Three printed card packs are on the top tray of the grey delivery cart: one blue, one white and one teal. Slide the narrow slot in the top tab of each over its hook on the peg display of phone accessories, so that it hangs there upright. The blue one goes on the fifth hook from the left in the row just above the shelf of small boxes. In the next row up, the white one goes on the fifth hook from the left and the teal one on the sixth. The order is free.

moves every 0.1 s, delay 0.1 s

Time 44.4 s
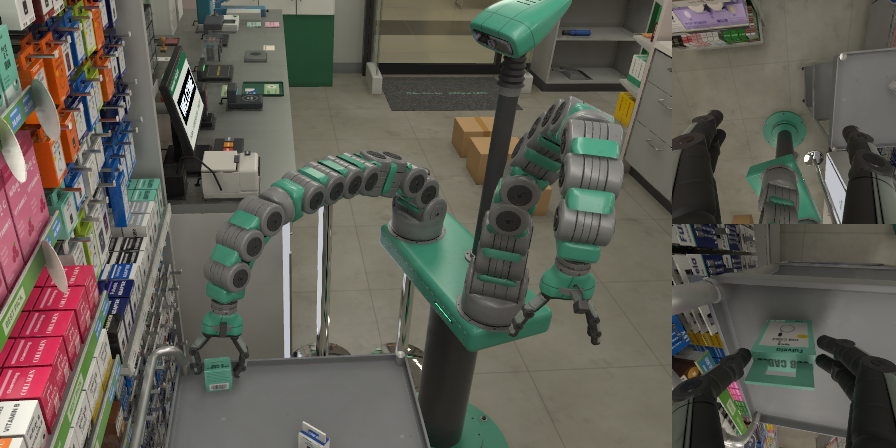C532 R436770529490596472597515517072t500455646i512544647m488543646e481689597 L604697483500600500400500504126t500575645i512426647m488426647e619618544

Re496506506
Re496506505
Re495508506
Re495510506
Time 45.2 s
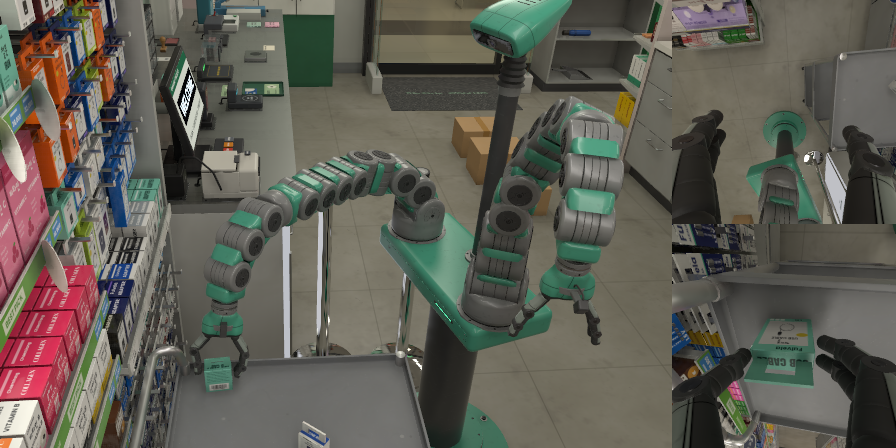C532 R436770529490595472597515517072t500455646i512544647m488544646e477696601 L604697483500600500400500504126t500575645i512426647m488426647e619618544

Re495516505
Re495518503
Re496519502
R500501501497500499500
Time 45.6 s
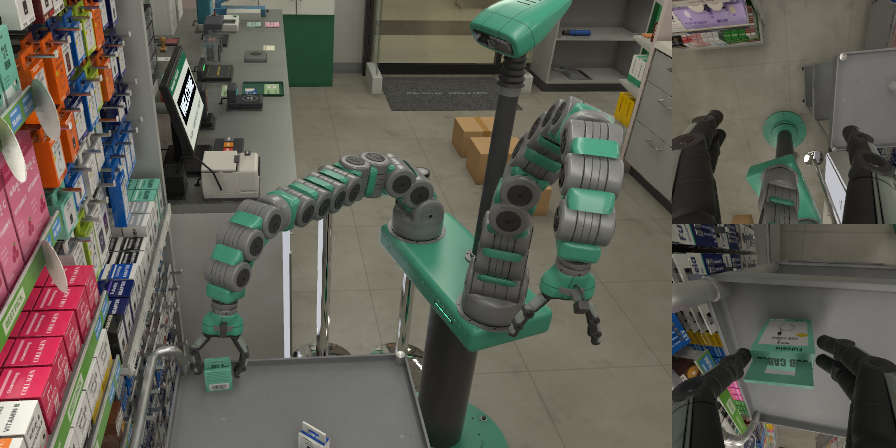C532 R436770529490595472597515517072t500455646i512544647m488544646e475703603 L604697483500600500400500504126t500575645i512426647m488426647e619618544

R500501502492500497500e492503521
R499502504487500494500e487498533
R499502504482499493500e485500541
R498502504478498492500e484507546
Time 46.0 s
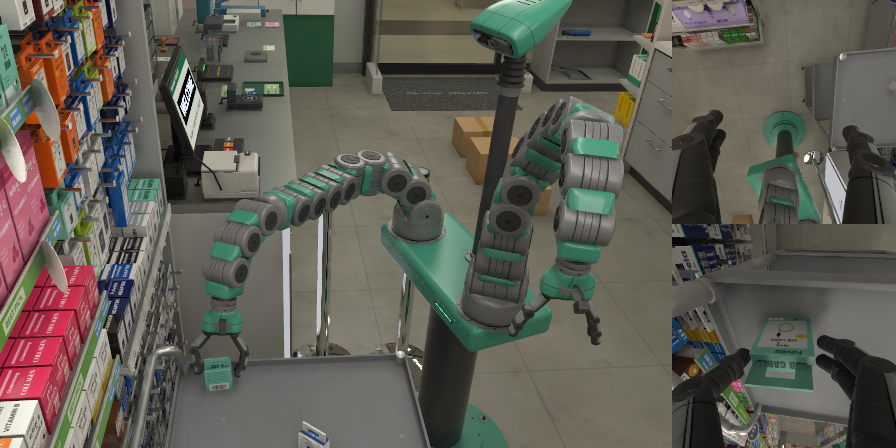C532 R436770530494592462598513515072t500455646i512544647m488544646e472706611 L604697483500600500400500504126t500575645i512426647m488426647e619618544

R498502505476498491500e482518548
R498501505476497491500e481528546
R498502505477497491500e482534540
R498502504480497492500e485533532
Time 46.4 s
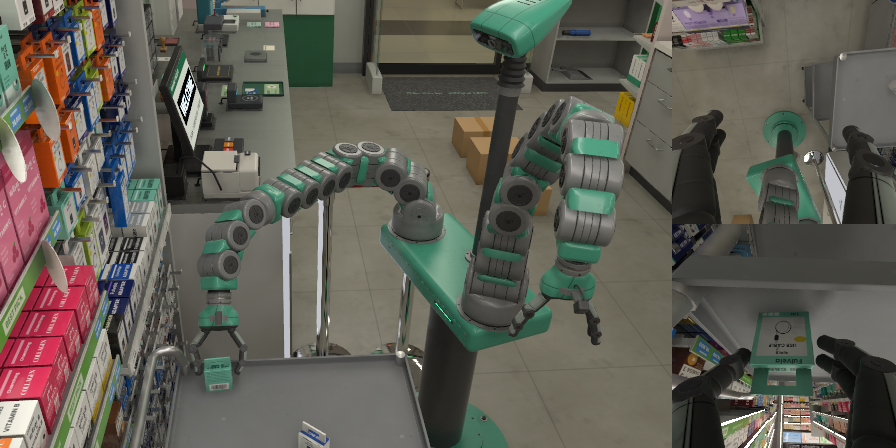C532 R436770530506575435599506515072t500455646i512544647m488544646e465712630 L604697483500600500400500504126t500575645i512426647m488426647e619618544

R498502503484498494500e488530524
R500502502490499496500
R499501502495499498500
hold
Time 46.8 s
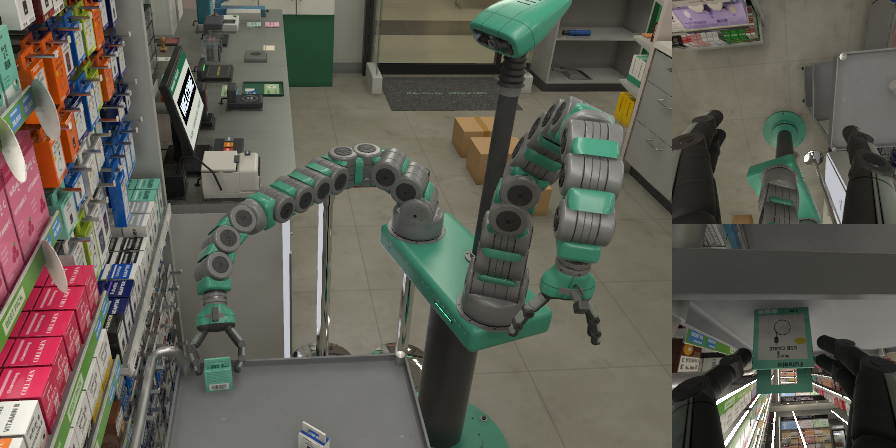C532 R436771531514558420598500517072t500455646i512544647m488544646e460723640 L604697483500600500400500504126t500575645i512426647m488426647e619618544

R499500501499500500500
R500500500
hold
R500500500
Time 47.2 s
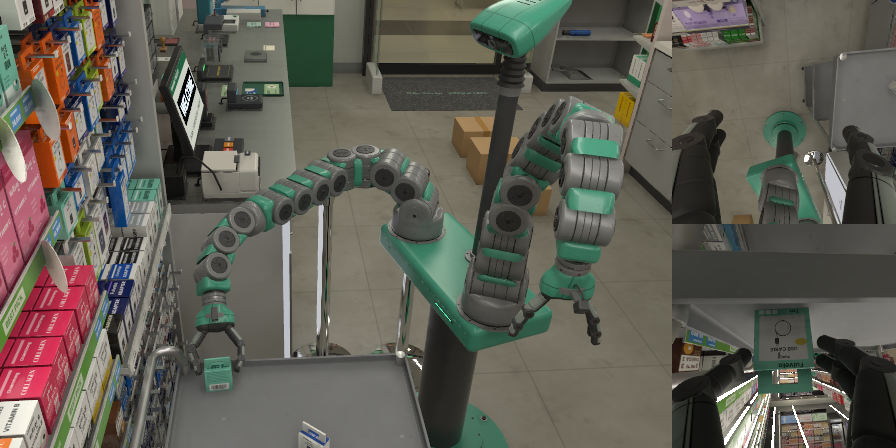C532 R436771532515556418598500518072t500455646i512544647m488544646e460725642 L604697483500600500400500504126t500575645i512426647m488426647e619618544

Rt500505500i500495500m500495500
hold
Ri500495500m500495500
Rt500505500i500495500m500495500
Rt500505500i500495500m500495500
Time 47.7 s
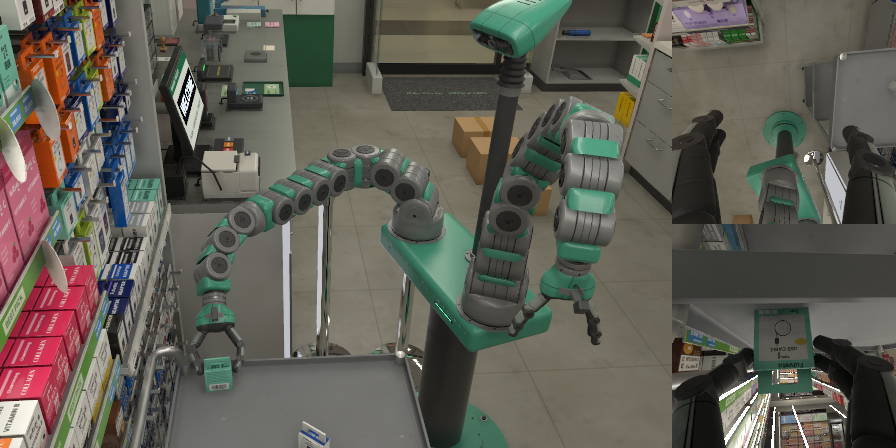C532 R436771532515556418598500518062t500460646i512539647m488538647e460725642 L604697483500600500400500504126t500575645i512426647m488426647e619618544

Rt500505500i500495500m500495500
Rt500501500i500499500m500499500
Rt500505499i500497500m500497500
Rt500508498i500495499m500495499
Rt500510498i500493499m500493499
Ri500492499m500492499
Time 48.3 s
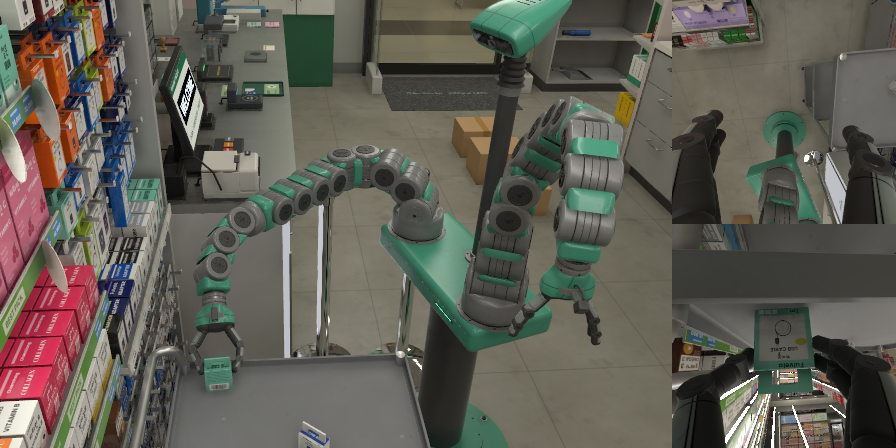C532 R436771532515556418598500518058t500462645i512537647m488537647e460725642 L604697483500600500400500504126t500575645i512426647m488426647e619618544

Rt500509499
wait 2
R500491500
R500480501
R498467504
R497457508500501500500
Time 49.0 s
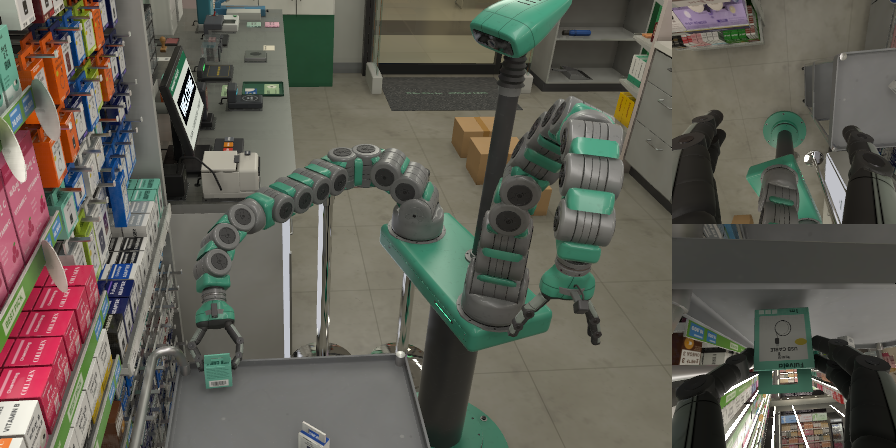C532 R436767532515556418598500518057t500462645i512537647m488536647e460723642 L604697483500600500400500504126t500575645i512426647m488426647e619618544

R494452515501503500500e504466514
R493455521502505500500e507463517
R496469517502505500500e508469514
R498485511501504499500e508478508
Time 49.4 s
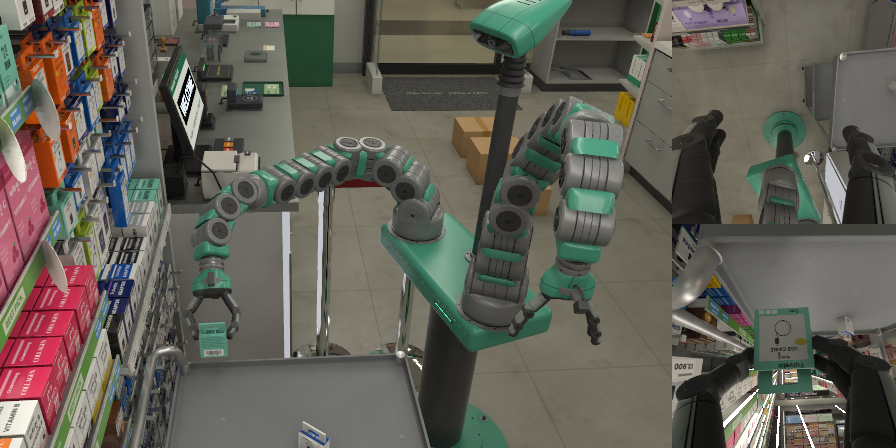C532 R433747538510558419599501513057t500462645i512537647m488536647e462709647 L604697483500600500400500504126t500575645i512426647m488426647e619618544

R499492507501503499500e508479503
R498492507501503500500e511474500
R497491507501503500500e514471497
R497492508501503500500e515473496
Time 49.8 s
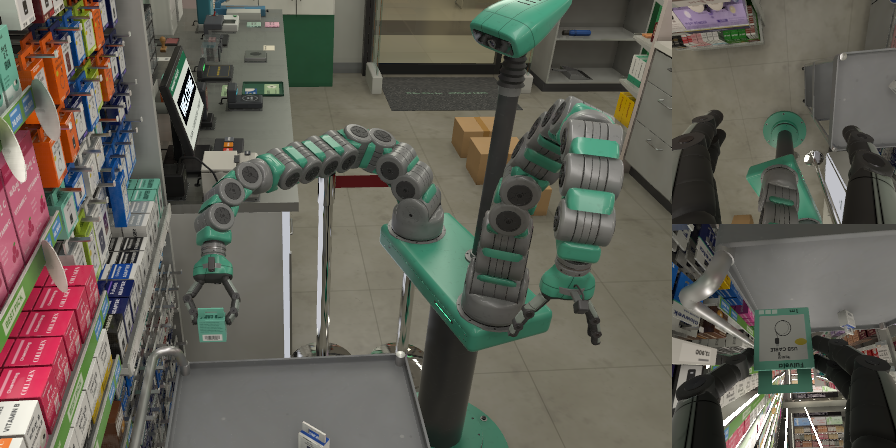C532 R433742542506559419600500508057t500462645i512537647m488536647e466698649 L604697483500600500400500504126t500575645i512426647m488426647e619618544

R498491507501504500500e516475495
R497492507502504500500e516478494
R498491507502503501500e516479493
R498491508501504500500e517479492
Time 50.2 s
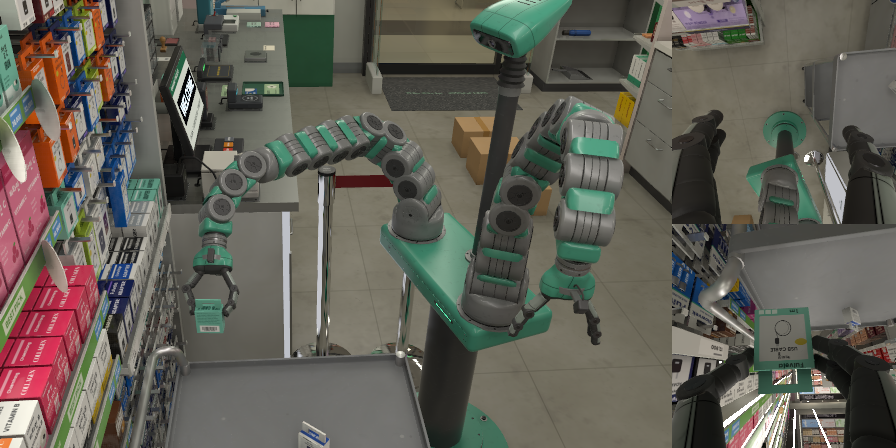C532 R431738545502560420600499502057t500462645i512537647m488536647e472687647 L604697483500600500400500504126t500575645i512426647m488426647e619618544

R497490509501506500500e522477489
R497487510502507500500e525476487
R497487511503507500500e524478488
R497487511503507500500e523480487
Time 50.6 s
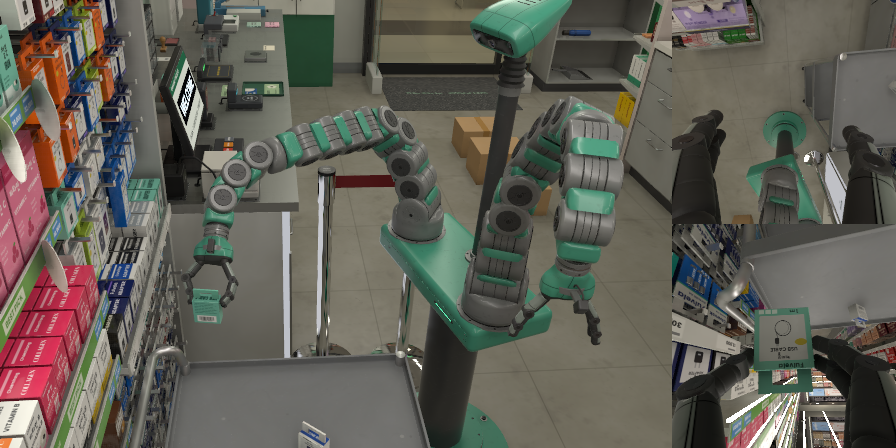C532 R429733550495561421600500494057t500462645i512537647m488536647e481678643 L604697483500600500400500504126t500575645i512426647m488426647e619618544

R496487511502508500500e522481487
R496486511502508500500e522482488
R494479517503512500500e527474486
R492472524503517499500e533466487
